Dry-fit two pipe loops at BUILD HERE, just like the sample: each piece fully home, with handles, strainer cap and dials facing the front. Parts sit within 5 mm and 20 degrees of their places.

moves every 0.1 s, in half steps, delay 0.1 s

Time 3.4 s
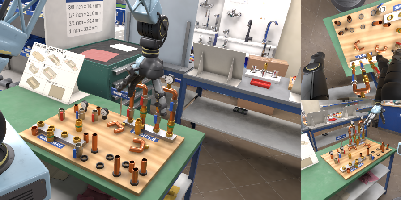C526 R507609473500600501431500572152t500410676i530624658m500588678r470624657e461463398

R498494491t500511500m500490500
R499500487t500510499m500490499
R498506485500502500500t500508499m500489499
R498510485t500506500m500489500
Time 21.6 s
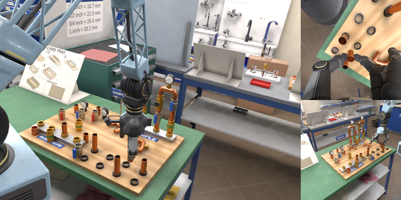C526 R495651456500600501487499599015t500479675i530609669m500517678r470608669e468474415

R408444555i500492505r500492505e415464507
R398462560i500492504r500492504e420478519
R393482563
R393494563
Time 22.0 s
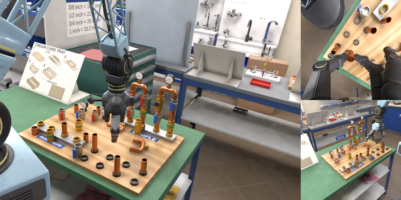C526 R474640468500600501487499599015t500479675i530599674m500517678r470599675e451468417

R393506563i500496501r500497501
R395516564
R403528558
R413536550
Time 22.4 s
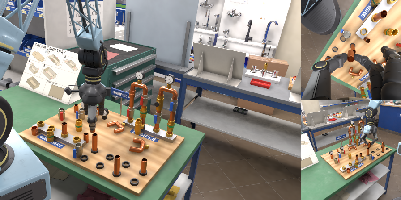C526 R451642481500600500487500599015t500479675i530594676m500517678r470595676e439472428

R433542539
R453544528
R475540516
R490532506
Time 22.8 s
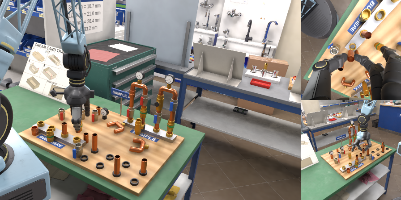C526 R437651489499600500487500599015t500479675i530594676m500517678r470595676e433478439

R498518499
hold
R501500498
hold
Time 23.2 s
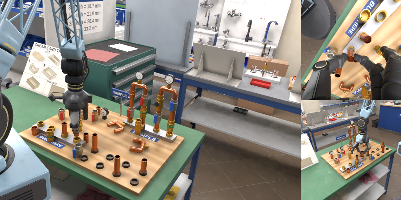C526 R436654489499600501487499599015t500479675i530594676m500517678r470595676e434480440

hold
R502504501502500501500
R502508501
R502510501
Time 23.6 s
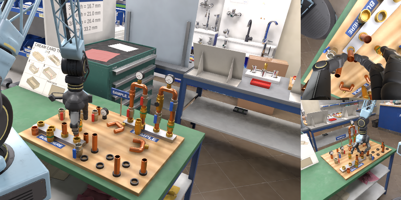C526 R437655489499600501487498599015t500479675i530594676m500517678r470595676e434480441

R501510502501500502500
R500510500
R502510499500500500500
R500508500
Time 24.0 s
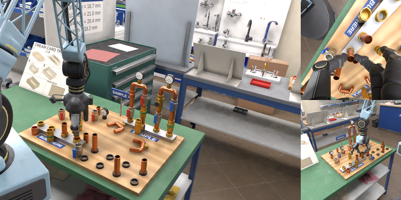C526 R437657489498600502487498599015t500479675i530594676m500517678r470595676e436482442

R499508502
R500508500
R501510498
R500512500
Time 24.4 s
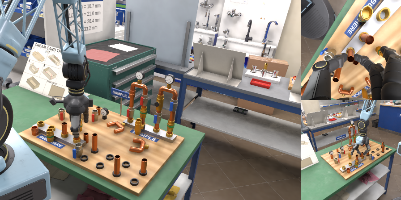C526 R437659490498600502487498599015t500479675i530594676m500517678r470595676e436483444

R500512500
R500510500
R500508500
hold
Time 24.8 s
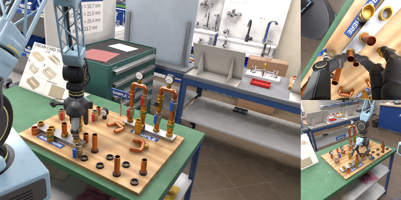C526 R437662490498600502487498599015t500479675i530594676m500517678r470595676e436485446

R501504498
hold
hold
R500500500
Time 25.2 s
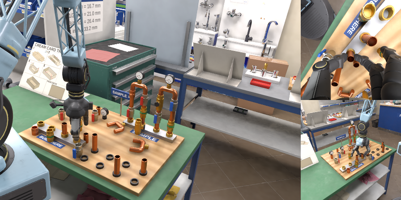C526 R437662489498600502487498599015t500479675i530594676m500517678r470595676e436485446

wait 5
Rt500513495m500477490
Rt500500499m500499500
Rt500499500m500501500
hold
Rt500499500
Ri500502499m500501500r500502499
Rt500495500i500506498m500505500r500505498
Rt500493501i500517491m500508500r500517491
